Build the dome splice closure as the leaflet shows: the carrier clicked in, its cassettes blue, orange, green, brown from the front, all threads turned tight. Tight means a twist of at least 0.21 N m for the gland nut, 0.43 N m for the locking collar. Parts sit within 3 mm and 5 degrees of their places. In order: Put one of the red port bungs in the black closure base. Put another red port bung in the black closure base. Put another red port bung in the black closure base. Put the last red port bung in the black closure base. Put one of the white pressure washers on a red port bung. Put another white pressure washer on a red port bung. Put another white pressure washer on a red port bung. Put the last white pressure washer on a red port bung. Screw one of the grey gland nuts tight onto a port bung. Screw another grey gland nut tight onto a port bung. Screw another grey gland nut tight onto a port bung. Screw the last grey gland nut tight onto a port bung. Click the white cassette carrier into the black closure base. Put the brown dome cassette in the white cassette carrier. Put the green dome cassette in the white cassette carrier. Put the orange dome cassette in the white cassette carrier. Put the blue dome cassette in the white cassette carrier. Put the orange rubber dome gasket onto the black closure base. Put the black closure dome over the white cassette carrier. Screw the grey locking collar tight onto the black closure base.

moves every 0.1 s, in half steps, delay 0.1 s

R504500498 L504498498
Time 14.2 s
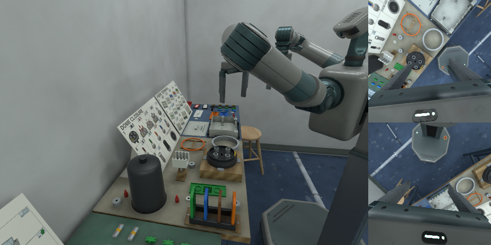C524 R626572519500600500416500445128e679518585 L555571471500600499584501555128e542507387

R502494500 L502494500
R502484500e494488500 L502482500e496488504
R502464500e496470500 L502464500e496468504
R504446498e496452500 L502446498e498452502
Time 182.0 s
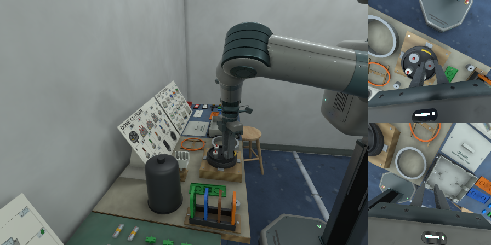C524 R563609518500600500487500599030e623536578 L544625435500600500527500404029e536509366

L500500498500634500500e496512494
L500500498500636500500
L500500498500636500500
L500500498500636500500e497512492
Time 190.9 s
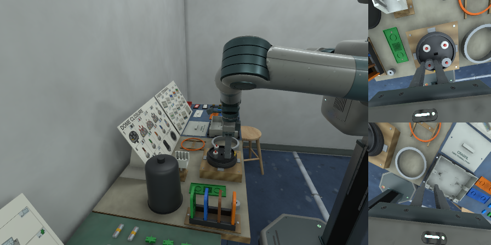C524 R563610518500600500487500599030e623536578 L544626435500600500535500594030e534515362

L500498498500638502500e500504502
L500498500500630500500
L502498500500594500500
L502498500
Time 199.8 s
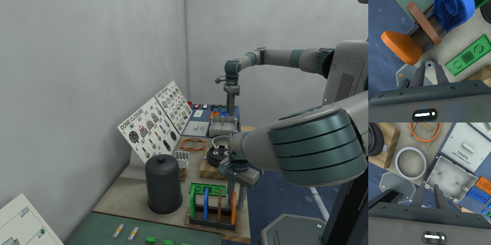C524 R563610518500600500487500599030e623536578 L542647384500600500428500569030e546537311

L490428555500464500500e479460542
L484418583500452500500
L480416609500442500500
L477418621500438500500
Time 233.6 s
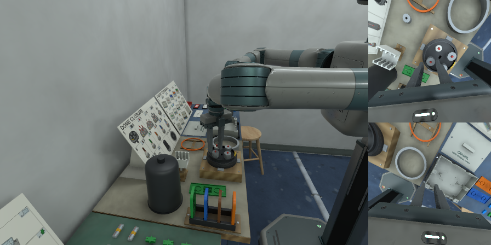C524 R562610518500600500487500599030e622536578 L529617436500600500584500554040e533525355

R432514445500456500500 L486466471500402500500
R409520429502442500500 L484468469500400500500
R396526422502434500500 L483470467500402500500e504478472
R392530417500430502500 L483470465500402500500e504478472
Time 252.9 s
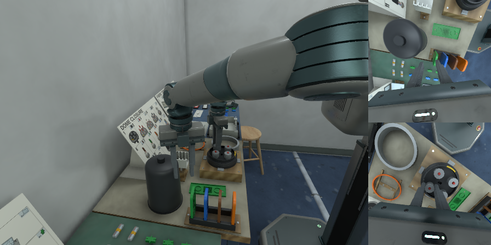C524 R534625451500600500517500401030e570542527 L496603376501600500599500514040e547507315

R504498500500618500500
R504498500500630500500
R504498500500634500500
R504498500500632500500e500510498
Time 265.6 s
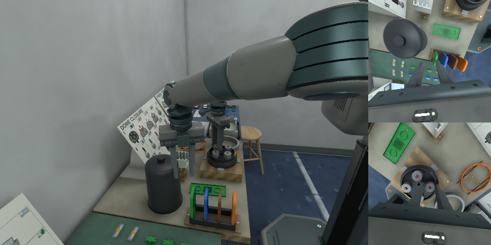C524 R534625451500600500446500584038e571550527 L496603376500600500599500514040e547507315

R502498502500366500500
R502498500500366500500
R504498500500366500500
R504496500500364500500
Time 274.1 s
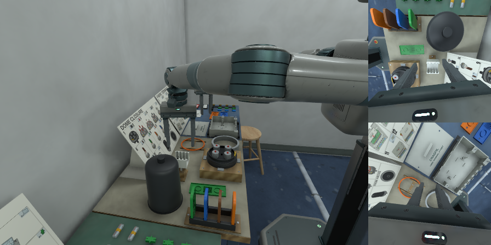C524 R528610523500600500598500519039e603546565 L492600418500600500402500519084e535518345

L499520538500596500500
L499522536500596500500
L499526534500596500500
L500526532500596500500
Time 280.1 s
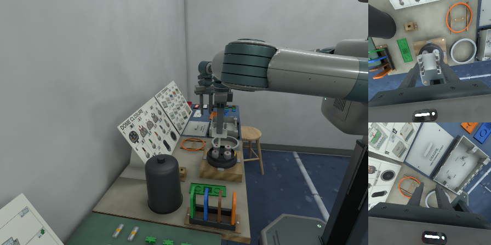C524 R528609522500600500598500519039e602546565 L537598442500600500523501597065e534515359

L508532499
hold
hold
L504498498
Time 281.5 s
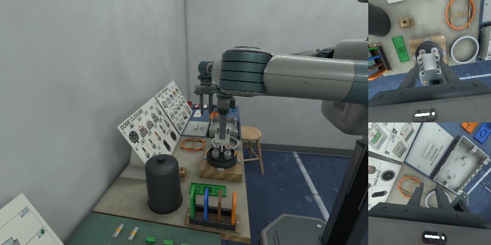C524 R528609522500600500598500519039e602546565 L539604443500600500523500597065e534519361

L502510496
L500510496
L500512498
L500512498
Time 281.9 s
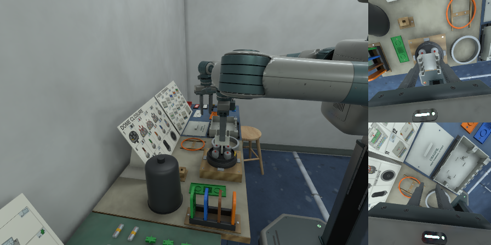C524 R528609522500600500598500519039e602546565 L539606443500600500523500597065e534521361

L502512498
L502510498
hold
L502506498
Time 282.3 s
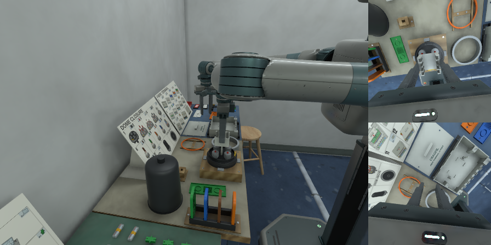C524 R528609522500600500598500519039e602546565 L539608443500600500523500597065e533522361

hold
L502498498
hold
hold
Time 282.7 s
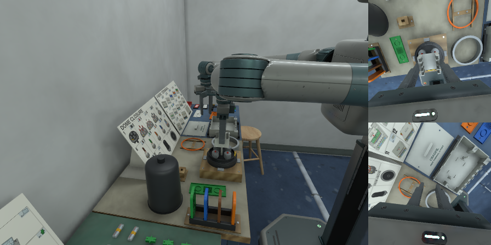C524 R528610522500600500598500519039e602546565 L539609443500600499523501597065e533522361

L502506498502500500500
L502514498
L502520498
L502522500
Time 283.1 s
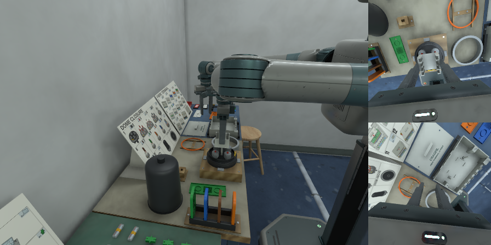C524 R528609522500600500598500519039e602546565 L539610443500600500523500597065e533523361

L502524500
L502522500
L502524500
L502526500
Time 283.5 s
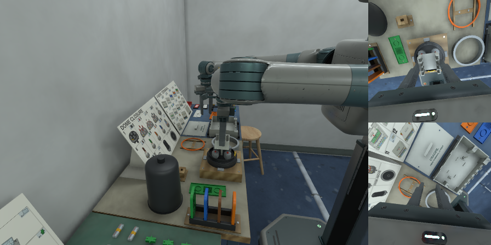C524 R528609522500600500598500519039e602546565 L539612443500600499523501597065e533525362

hold
L502518500
hold
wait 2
L502508500
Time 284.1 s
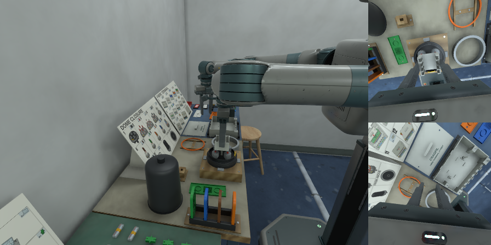C524 R528609522500600500598500519039e602546565 L539614443500600499523501597065e533525362

L502500500
L502496500
L502494500
hold
hold
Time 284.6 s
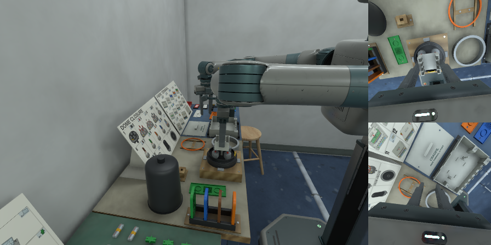C524 R528610522500600500598500519039e602546565 L539614443500600499523501597065e533525362

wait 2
L502496500
L502498500502502500512
L502500500
L502500498
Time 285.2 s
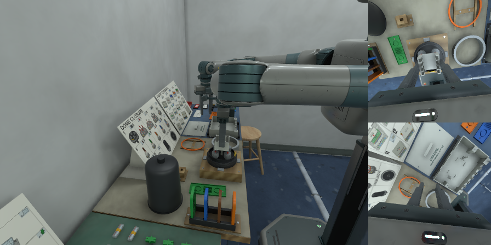C524 R528609522500600500598500519039e602546565 L539613443500600499523501597071e533525362

hold
hold
hold
hold
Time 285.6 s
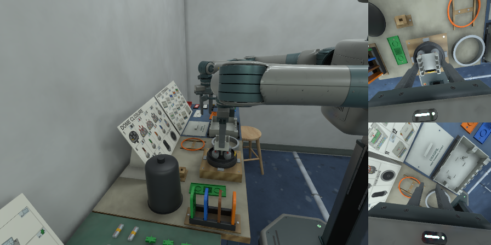C524 R528609522500600500598500519039e602546565 L539614443500600500524500597077e533526361

hold
L502474498
L502448496
L499414488e505448482
L498400472e509440467
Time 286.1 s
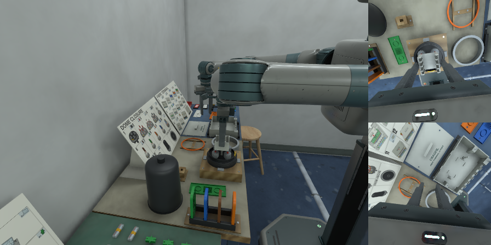C524 R528610522500600500598500519039e602546565 L539611443500600500524500597077e533524361

L491410437500498500500e513442437
Re492496495 L485436405
L479468378
L478490368
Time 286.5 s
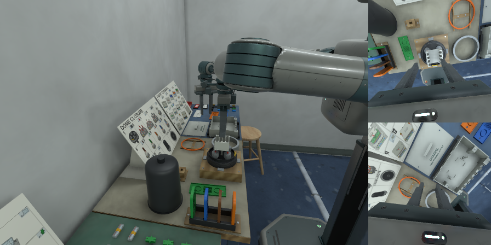C524 R528610522500600499598500519039e602546565 L537596435500600500523500597077e535514351

L476506368
L478512368
L478520370
L478524370e543522385
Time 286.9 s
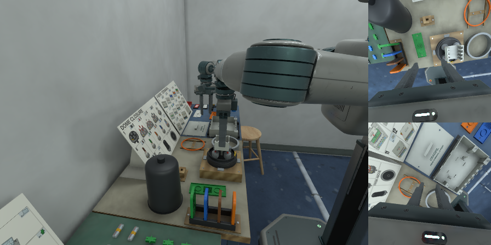C524 R528609522500600500598500519039e602545565 L533596414500600501523499597077e539515330

L478530370e549520387
L480534370500498500500
L480538374
L479542378
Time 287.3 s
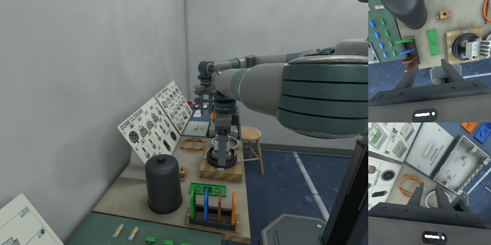C524 R528609522500600500598500519039e602545565 L529601392500600501523499597077e548519310

L482546390
L483550406
L491548437498500502500
L495544463
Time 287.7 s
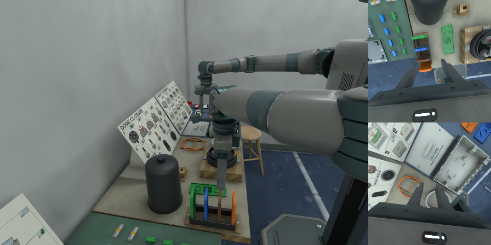C524 R528609522500600500598500519039e602545565 L525609371501600501522499597077e558526293

L499528486e500506500
L500514496e496502506
L502502500
hold
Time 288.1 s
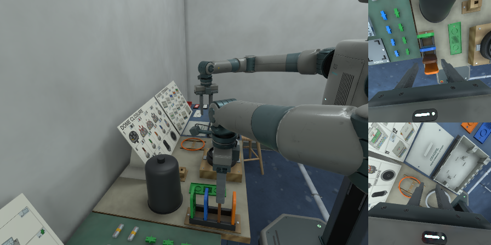C524 R528610522500600500598500519039e602546565 L525614368500600500522500597077e559527293

hold
hold
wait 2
L502498502
hold
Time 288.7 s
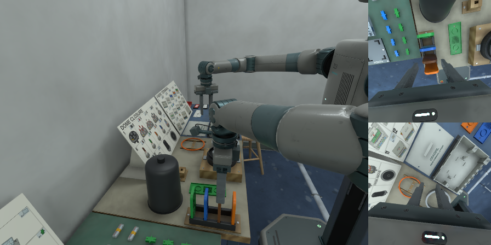C524 R528609522500600500598500519039e602545565 L525614368500600500522500598077e559527293

L502498502
hold
hold
L506516500
L508536501
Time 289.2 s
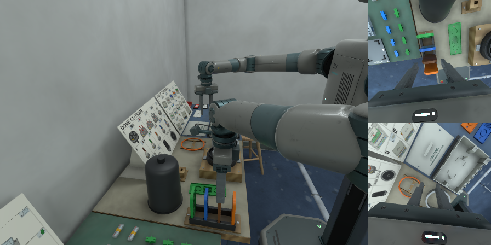C524 R528609522500600500598500519039e602545565 L525614369500600500522500598077e558527293

L508564501
L504578500
L502582500
L502572500
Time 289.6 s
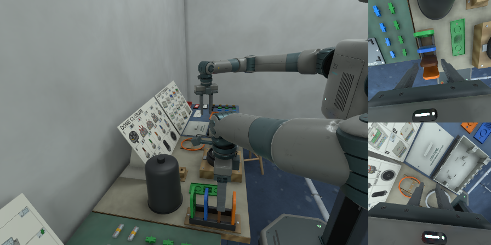C524 R528609522500600500598500519039e602545565 L526625369500600500522500598077e558532294

L502552500e491524511
L502530500e493508508
L502512500e496504506
L502504500e496500506
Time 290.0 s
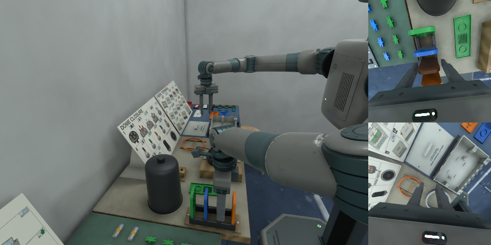C524 R528609522500600500598500519039e602545565 L526634369500600500522500597077e556536295

L502500498500498500500e498504504
hold
hold
L502498500500500500468
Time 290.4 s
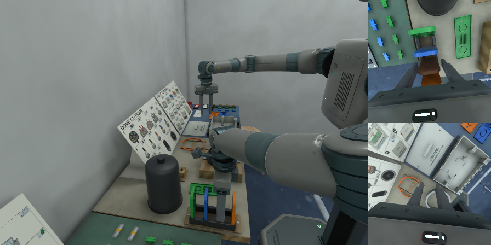C524 R528609522500600500598500519039e602545565 L526634369500600500521500598077e556536295

L502498500
hold
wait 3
L502474500
L502448500
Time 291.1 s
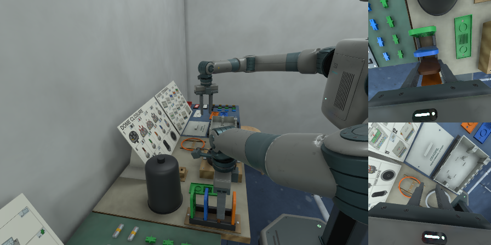C524 R528609522500600500598500519039e602545565 L526634369500600500522500598057e556536295

L502410500
L504388504
L505380518e498442506
L507386539498500500500
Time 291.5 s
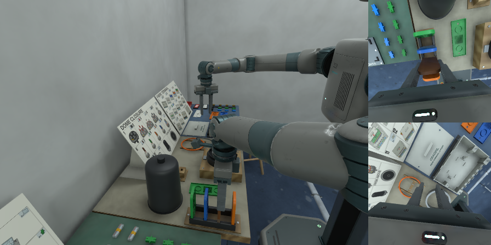C524 R528609522500600500598500519039e602545565 L526620369500600501522500598057e558529293

L511406569496500500500
L515424595494502500500
L515440614
L517450622496502502500e437462610
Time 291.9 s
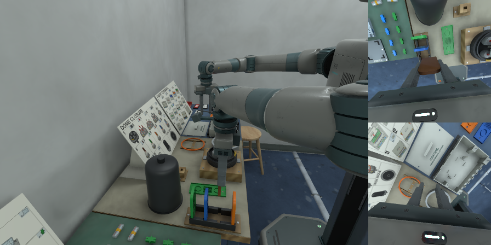C524 R528609522500600500598500519039e602545565 L527606378500600499522501598057e553523300

L517454622496500502500e441466618
L519458624e446464622
L519460624498500500500e452472627
L518464626498500500500e460470627
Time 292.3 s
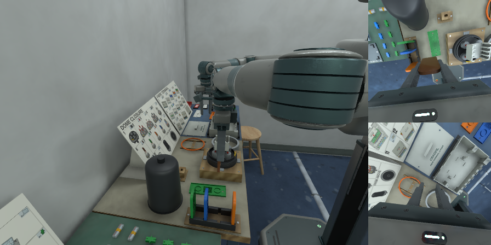C524 R528609522500600500598500519039e602545565 L529598398499600496522504597057e543516319

L518466626498502500500
L518468626498500502500
L518472626498502502500
L518478626498500502500
